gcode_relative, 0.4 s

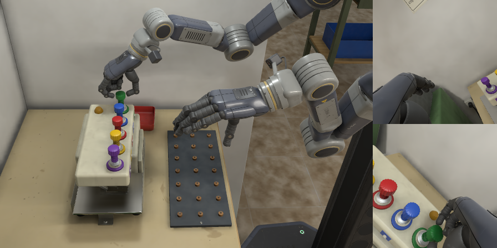R 635 -168 988, 0 -1 -100, 99 11 -1, 19, tips 17 24 107, 17 70 108, 6 44 71, -10 41 63, -22 41 56. L 466 191 1138, 47 0 -88, -88 -1 -47, 96, tips 15 12 123, 21 -106 124, 4 -106 125, -13 -107 122, -28 -104 102. Base. Camera 610 818 1661, -13 -78 -62, -99 14 4

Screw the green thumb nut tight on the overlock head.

T1 G91 G1 X0.9 Y0.7 Z-0.1 A0.0 B0.0 C36.7 S12.8
T1 M100 (thumb) 0.2 1.0 -0.7
T1 M100 (index) 0.9 -4.5 -1.0
T1 M100 (middle) 0.0 -0.1 1.3
T1 M100 (little) 0.6 -2.0 2.0
T2 G91 G1 X0.4 Y0.1 Z-0.2
